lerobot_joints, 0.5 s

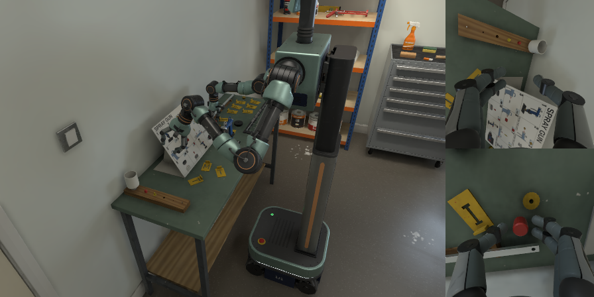R joints 39 2 44 2 -83 -84, 605 -257 27, 0 0 -100, 13 99 0, 40, tips 0 -29 146, 12 28 147, -12 28 147. L joints 7 40 123 27 -97 -152, 511 391 263, 48 17 -86, 85 15 50, 45, tips 0 32 145, 12 -31 146, -12 -31 146. Torso joints 792. Base. Camera -146 1271 979, 34 -75 -57, -92 -40 -3
{"right_j1.pos": 38.8, "right_j2.pos": 2.0, "right_j3.pos": 44.1, "right_j4.pos": 1.7, "right_j5.pos": -83.0, "right_j6.pos": -84.1, "right_grip.pos": 32, "right_thumb_x.pos": 0.0, "right_thumb_y.pos": -29.1, "right_thumb_z.pos": 145.7, "right_index_x.pos": 11.5, "right_index_y.pos": 27.9, "right_index_z.pos": 147.1, "right_middle_x.pos": -11.5, "right_middle_y.pos": 27.8, "right_middle_z.pos": 146.7, "left_j1.pos": 7.2, "left_j2.pos": 39.9, "left_j3.pos": 122.5, "left_j4.pos": 27.4, "left_j5.pos": -97.2, "left_j6.pos": -152.1, "left_grip.pos": 36, "left_thumb_x.pos": 0.0, "left_thumb_y.pos": 31.7, "left_thumb_z.pos": 144.9, "left_index_x.pos": 11.5, "left_index_y.pos": -30.7, "left_index_z.pos": 146.3, "left_middle_x.pos": -11.5, "left_middle_y.pos": -30.7, "left_middle_z.pos": 146.1, "t1.pos": 792.3, "forward.pos": 0.0, "left.pos": 0.0, "turn_left.pos": 0.0}

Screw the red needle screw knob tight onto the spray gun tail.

{"right_j1.pos": 38.7, "right_j2.pos": 2.0, "right_j3.pos": 44.3, "right_j4.pos": 1.7, "right_j5.pos": -83.0, "right_j6.pos": -84.1, "right_grip.pos": 15, "right_thumb_x.pos": 0.0, "right_thumb_y.pos": -18.7, "right_thumb_z.pos": 145.7, "right_index_x.pos": 11.5, "right_index_y.pos": 21.7, "right_index_z.pos": 146.2, "right_middle_x.pos": -11.5, "right_middle_y.pos": 19.2, "right_middle_z.pos": 146.8, "left_j1.pos": 7.2, "left_j2.pos": 39.9, "left_j3.pos": 122.5, "left_j4.pos": 27.4, "left_j5.pos": -97.3, "left_j6.pos": -152.2, "left_grip.pos": 36, "left_thumb_x.pos": 0.0, "left_thumb_y.pos": 31.3, "left_thumb_z.pos": 144.8, "left_index_x.pos": 11.5, "left_index_y.pos": -31.1, "left_index_z.pos": 146.3, "left_middle_x.pos": -11.5, "left_middle_y.pos": -30.4, "left_middle_z.pos": 146.0, "t1.pos": 792.3, "forward.pos": 0.0, "left.pos": 0.0, "turn_left.pos": 0.0}
